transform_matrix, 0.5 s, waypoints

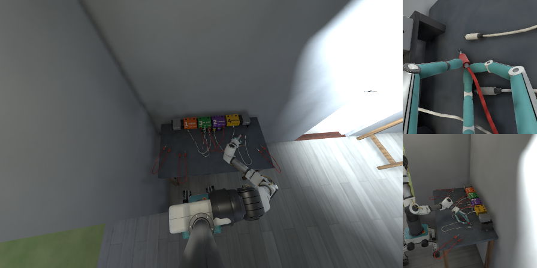R 560 -463 14, 57 -56 -60, -43 43 -80, 7, tips 0 -21 200, 4 2 196, -4 -1 195. Base. Camera 39 -19 1187, 47 -7 -88, -15 -99 0
matrix: -0.703 -0.428 0.568 0.560 -0.712 0.425 -0.559 -0.463 -0.002 -0.797 -0.603 0.014; gripper: 0.007; thumb: 0.000 -0.021 0.200; index: 0.004 0.002 0.196; middle: -0.004 -0.001 0.195
base: 0.000 0.000 0.000

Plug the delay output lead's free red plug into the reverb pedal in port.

matrix: -0.696 -0.434 0.573 0.551 -0.718 0.423 -0.553 -0.454 -0.002 -0.796 -0.606 0.040; gripper: 0.024; thumb: 0.000 -0.018 0.199; index: 0.016 0.009 0.200; middle: -0.016 0.009 0.199
